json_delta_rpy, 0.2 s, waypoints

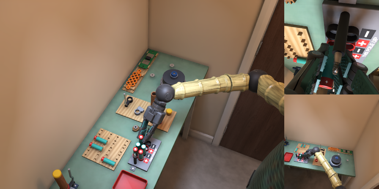R 668 -70 78, 4 67 -74, -100 6 0, 20. Base. Camera 274 501 1195, 37 -53 -76, -82 -57 0

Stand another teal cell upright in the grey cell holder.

{"arm": {"position": {"x": 0.3, "y": 1.0, "z": -2.3}, "rotation": {"roll": 0.1, "pitch": 0.0, "yaw": 0.0}, "grip": 0.10}, "base": {"forward": -0.1, "left": 0.0, "turn_left": 0.0}}
